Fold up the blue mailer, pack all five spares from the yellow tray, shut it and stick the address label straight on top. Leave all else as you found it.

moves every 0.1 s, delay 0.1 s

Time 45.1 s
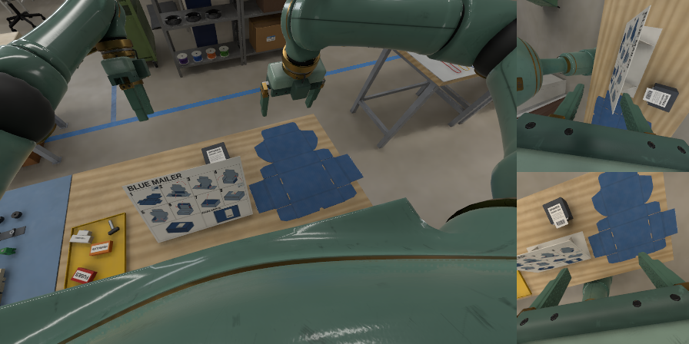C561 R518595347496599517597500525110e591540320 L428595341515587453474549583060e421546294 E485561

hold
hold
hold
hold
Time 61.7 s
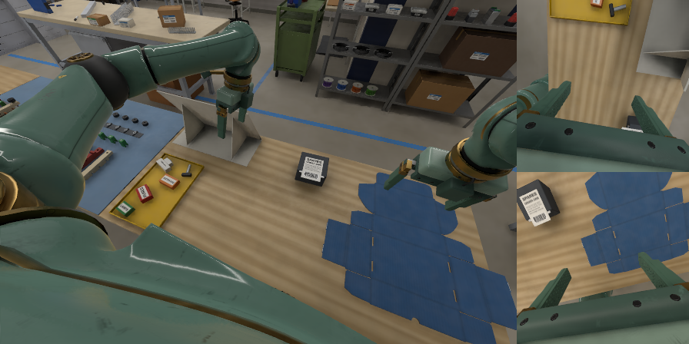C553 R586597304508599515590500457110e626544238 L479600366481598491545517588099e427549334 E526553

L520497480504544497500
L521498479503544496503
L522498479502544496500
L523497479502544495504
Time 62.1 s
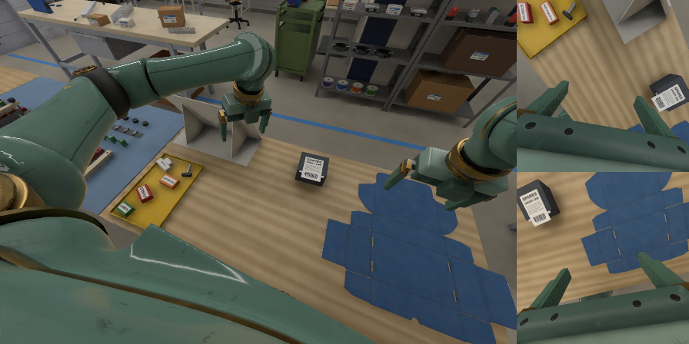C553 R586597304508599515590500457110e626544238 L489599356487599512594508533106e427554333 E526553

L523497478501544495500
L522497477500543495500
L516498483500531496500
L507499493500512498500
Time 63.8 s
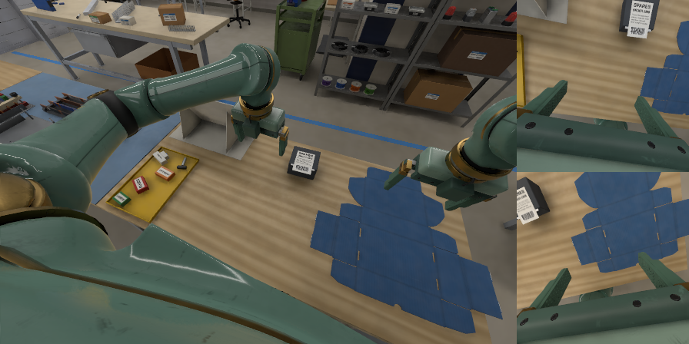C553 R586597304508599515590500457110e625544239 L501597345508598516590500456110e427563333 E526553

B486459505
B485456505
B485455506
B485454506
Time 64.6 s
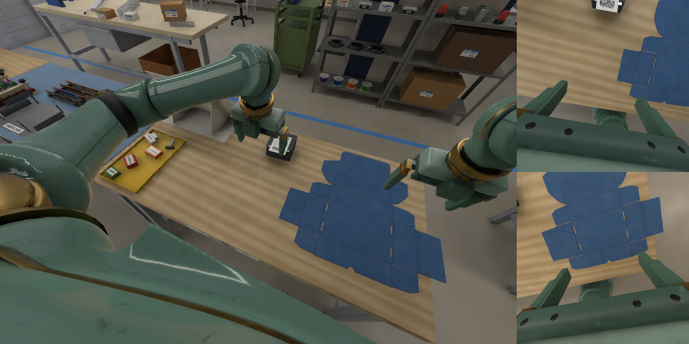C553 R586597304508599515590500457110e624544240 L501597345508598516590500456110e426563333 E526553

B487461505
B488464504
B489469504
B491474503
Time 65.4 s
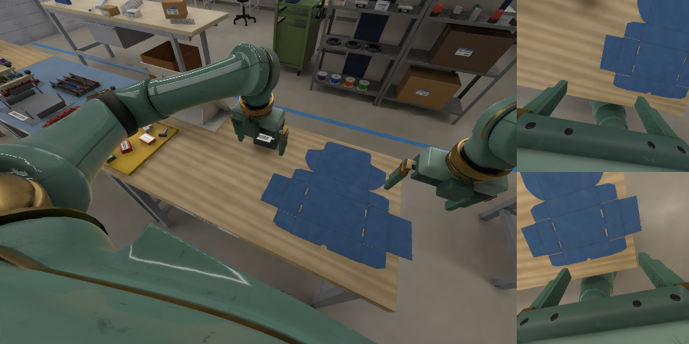C553 R586597304508599516590500457110e625544239 L501597345507598516590500456110e427563332 E526553

hold
hold
hold
hold
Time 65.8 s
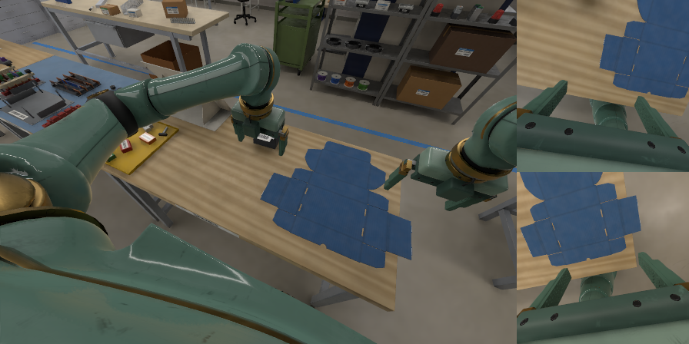C553 R586597304508599515590500457110e626544238 L501597345508598516590500456110e428563331 E526553

hold
hold
hold
hold
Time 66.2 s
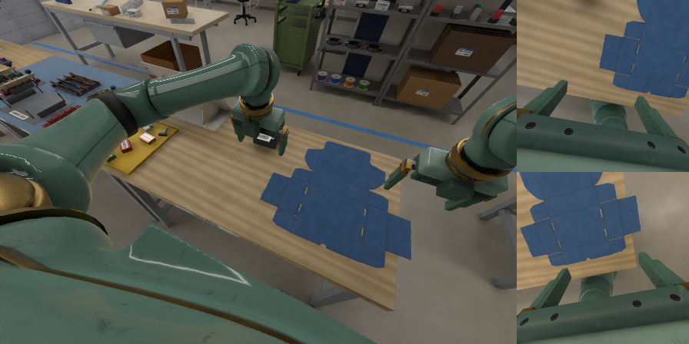C553 R586597304508599515590500457110e626544238 L501597345508598516590500456110e428563331 E526553

hold
hold
R500502499 L500502499
R500507500e500507500 L500507500e498500502
R500512500e501513501 L500512500e497502504
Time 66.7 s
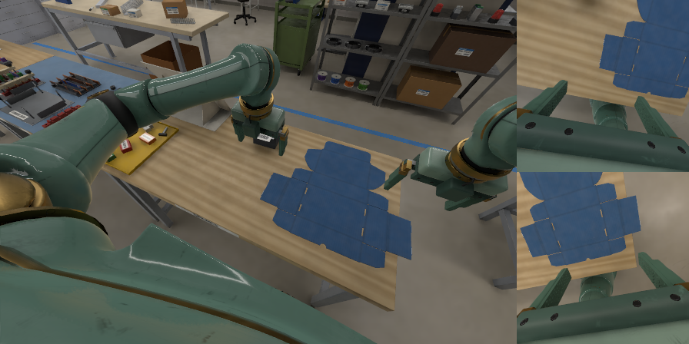C553 R586597304508599515590500457110e626544238 L501598345508598516590500456110e428563331 E526553

R500516500e501518501 L499516500e497508504
R500520500e501521501 L500520500e498513503
R500524500e501523501 L500524500e498516502
R500524500e501522501 L500524499e498517502
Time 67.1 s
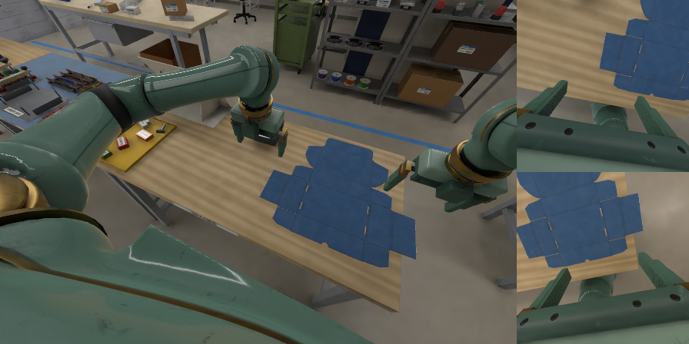C553 R586598303508599515590500457110e626545237 L501598344508598516590500456110e426559332 E526553

R500521500e501520501 L500521499e499516503
R500519499e502520502 L499519500e499516503
R499519499e502521502 L500519500e499517503
R499520500e502521502 L500521499e500518503
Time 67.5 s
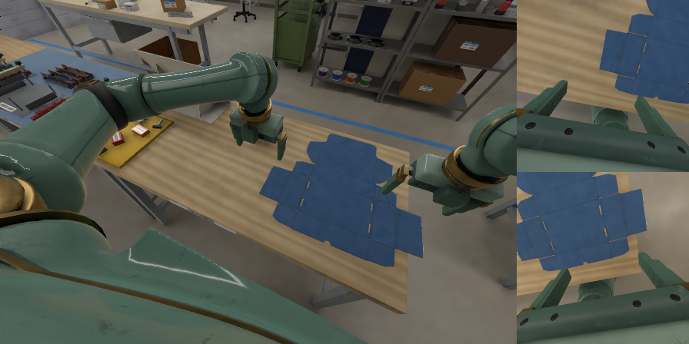C553 R585599302508599515590500457110e626546237 L500599343508598516590500456110e425558332 E526553

R500520500e502520502 L500519500e500517503
R500519500e502519502 L500518500e500516504
R500519500e502520502 L500519500e500517504
R500521499e502522502 L499522499e500519504
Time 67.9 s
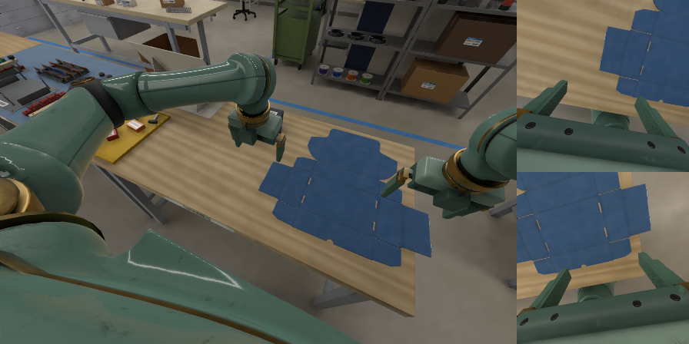C553 R584599301508599515590500456110e626546236 L499599341508598516590500456110e424557331 E526553

R500521500e503522502 L499521500e500519504
R500521500e503522503 L500521500e500519504
R500520500e503522503 L500520499e501519504
R500521499e503522503 L500521499e500519504
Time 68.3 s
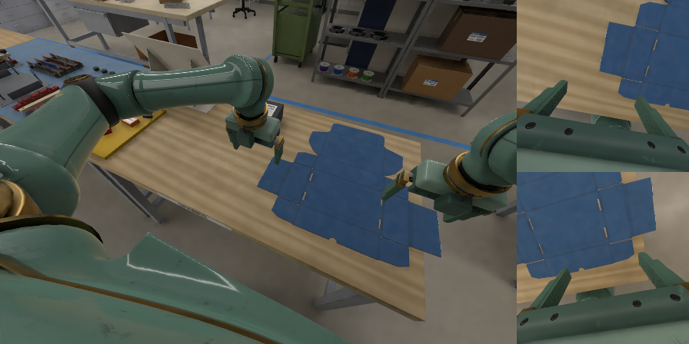C553 R583599298508599515590500457110e626547235 L498599339508598516590500456110e423557331 E526553

R500521499e503521503 L500521500e500519505
R500521500e503522503 L500521500e500519505
R500521500e503522503 L500521500e500519505
R499520499e503521503 L499520499e500518505
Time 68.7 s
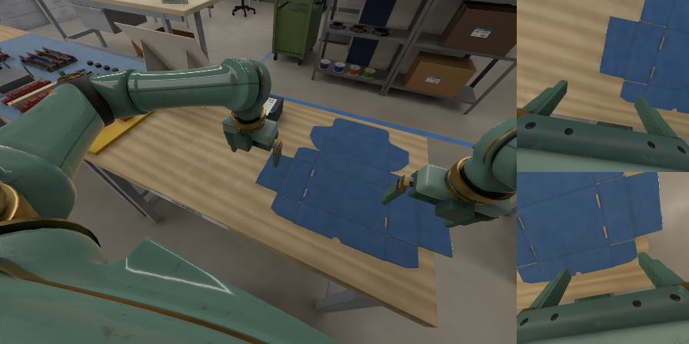C553 R582598296508599515590500457110e626547233 L497599337508598516590500456110e421556330 E526553

R499519499e503520504 L499519499e500517505
R500517499e504518504 L499517499e500515506
R500513500e504516504 L500513500e501512506
R500507500e502510503 L500507499e501506504
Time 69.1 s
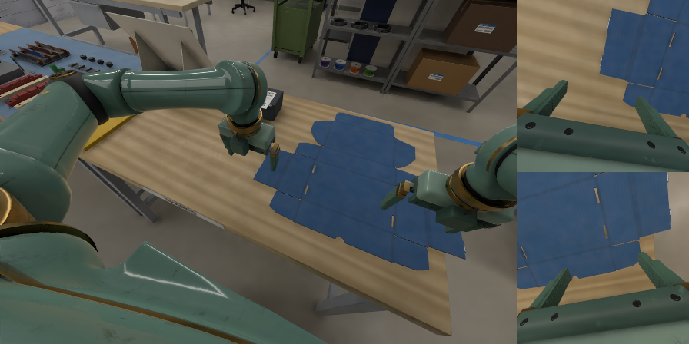C553 R580598292508598516590500457110e626545231 L495598333508598516590500456110e420552329 E526553

hold
hold
hold
hold
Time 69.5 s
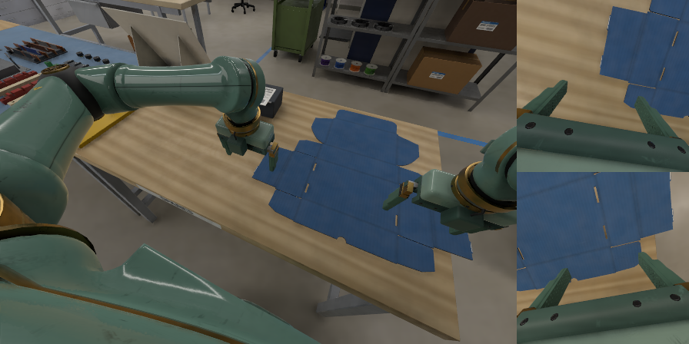C553 R580596291508598516590500457110e626544230 L495597332508598516590500456110e419551329 E526553

hold
R499500499 E498499
E481494
E452486
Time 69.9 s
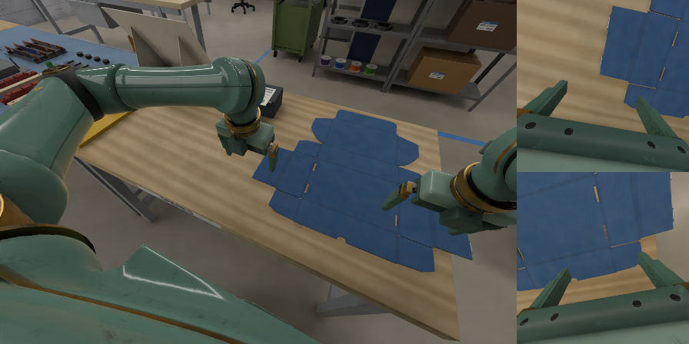C553 R580596291508599515590500457110e626545231 L495597332508598516590500456110e419551329 E526553

E419477
E396471
L500499500 E390470
E405474
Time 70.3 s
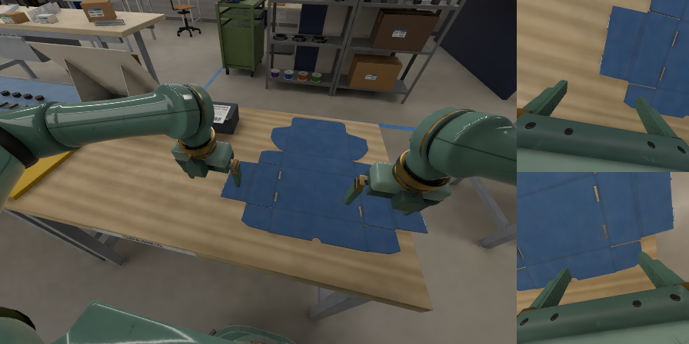C548 R559598310503599517599500484110e621546266 L466599325503598518599500483110e395552301 E509548

E437482
hold
hold
hold
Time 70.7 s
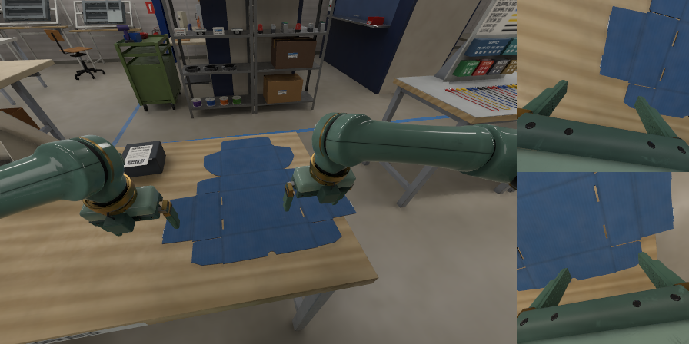C543 R531600324497599517599500516110e604548301 L438600310497598518599500515110e377554264 E491543

hold
hold
hold
R517503518500500501500 L504505523500499498500
R534506536500500502500 L508511546500499497500
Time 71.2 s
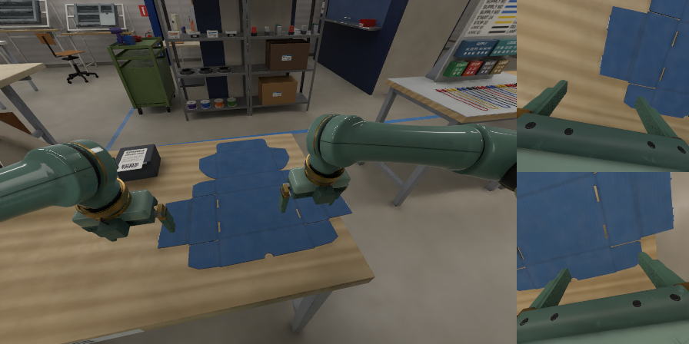C543 R529600326497599517598500518110e602548304 L436601309497598518598500518110e377554261 E489542

R542508543499499503500 L511516554500499496500
R541508542500499503500 L509521549501499496500
R539510540500500502500 L505535532
R536515537500500502500 L502544514502500499500
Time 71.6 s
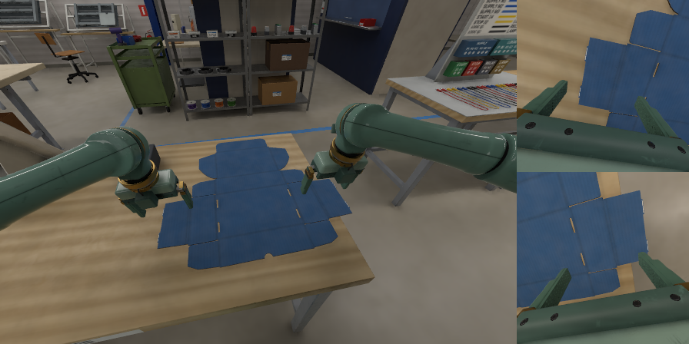C543 R544603342493598516598504519110e610552296 L439607329502599516598495520110e386561270 E489542

R525532526 L501530504
R513544512 L501510501
R504531504 L500501500
R500510500
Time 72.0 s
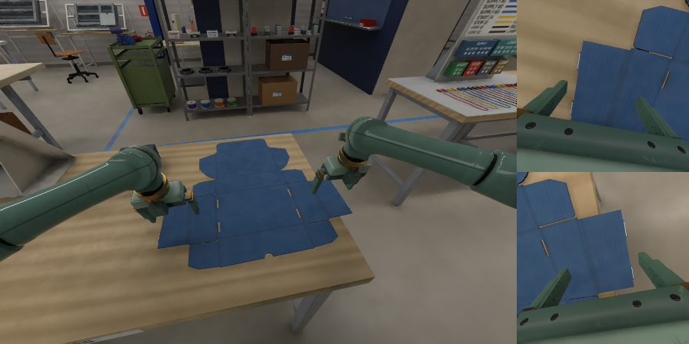C543 R556618354491598515598506519110e612558294 L440620333503598518598494519110e389569271 E489542

hold
hold
R500506501500500501500 L501508498
R500512501500500502500 L502516498
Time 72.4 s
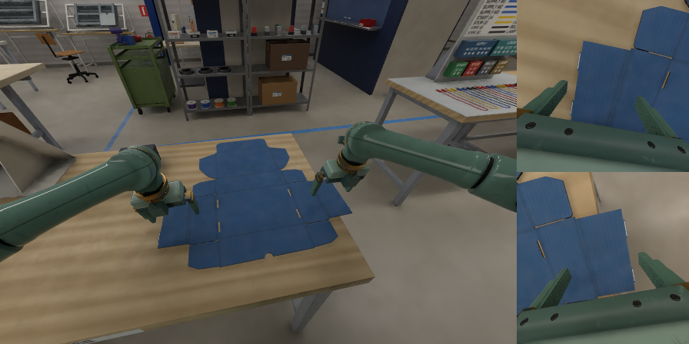C543 R556619354491598516598506519110e612559294 L440620333503598518598494520110e389569271 E489542

R500514501500500502500 L502514499
R500514501500500502500 L503507500
R499510501 L507503501
R498507499 L511502501
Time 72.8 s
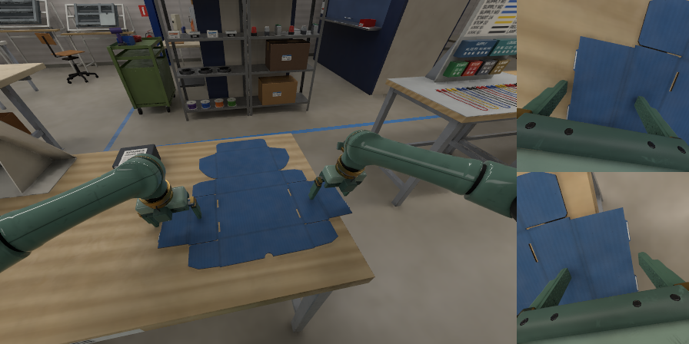C543 R556625355488598516598509519110e611562294 L441625333502598518598495520110e390571270 E489542

R493503498 L511502501
R489501498
R492499499
hold
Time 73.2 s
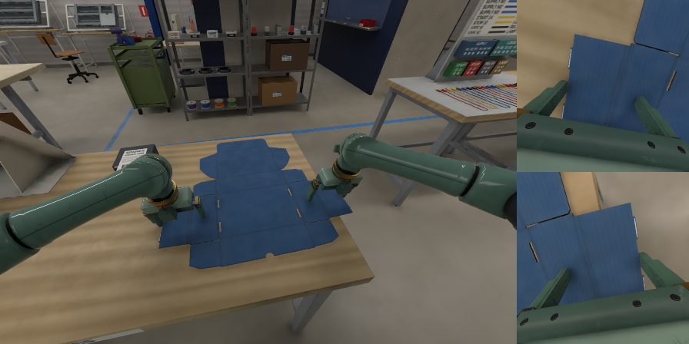C543 R554627355489598516598508519110e610563294 L443625333500598518598496520110e392572272 E489542

hold
R493494498 L504495500
R492487498 L505489501
R491483498 L508484501
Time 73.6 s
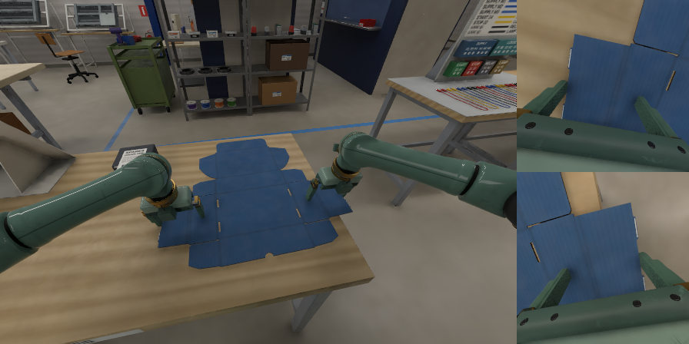C543 R554625354490598516598507519110e610563294 L443624333500598518598496520110e392571272 E489542

R489483497 L511483500
R489487497 L512486500
R491493497 L509492501
R500504499499499503500 L500503499
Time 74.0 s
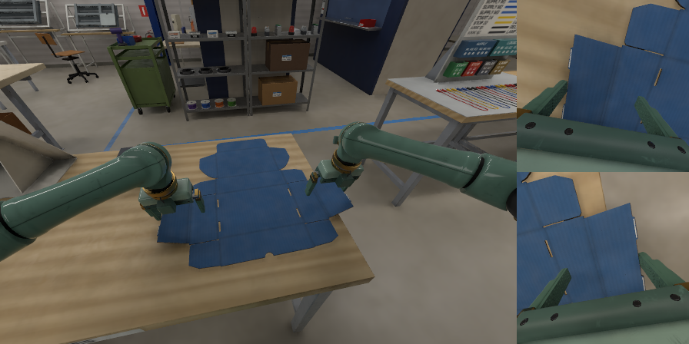C543 R552619354491598516598506519110e610560296 L445618334500598518598497520110e392568274 E489542

R508514501 L492513497
R508518502 L492518498
R503516500 L497517499
R497510499 L503510500
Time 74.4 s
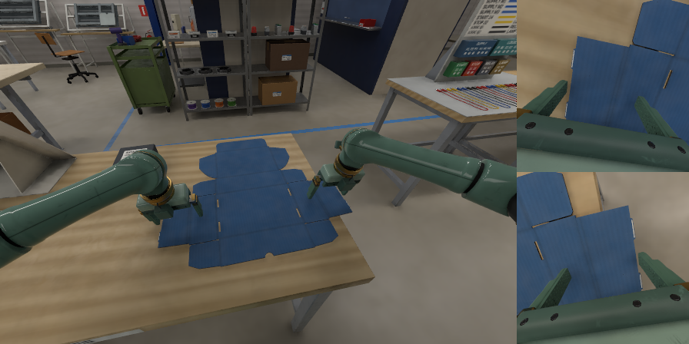C543 R554624355488598515598509520110e611562294 L442623333502598518598494519110e391570271 E489542

R493503498 L508502501
R492495498 L508496501
R490488497e499493504 L510489501
R485480496e497490506 L515480501
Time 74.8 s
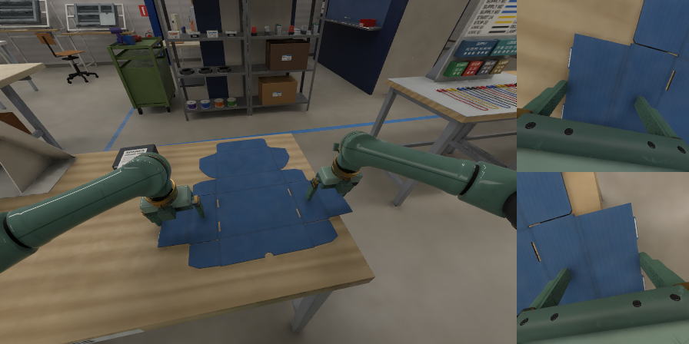C543 R553625354490598516598507519110e610563294 L443624333500598518598496520110e392571272 E489542

R478475495 L522475502
R471477494 L528476504
R467483493499499505483 L533482505500501495483
R505505502500500500500 L496505501500500500500
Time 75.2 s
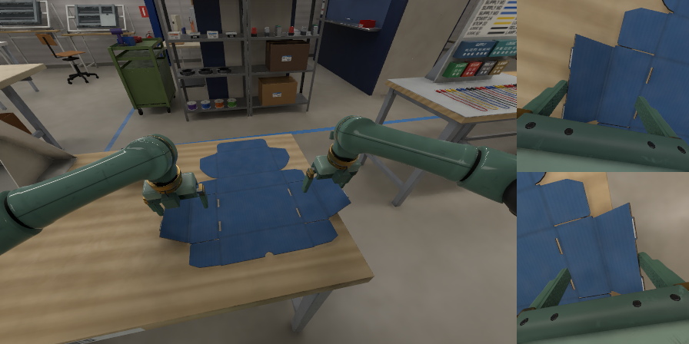C543 R547614354492598517598505519110e608558298 L449613335498598518598498520110e395565277 E489542

L481511499500500501504
R508503501
L501498498501500498500
hold
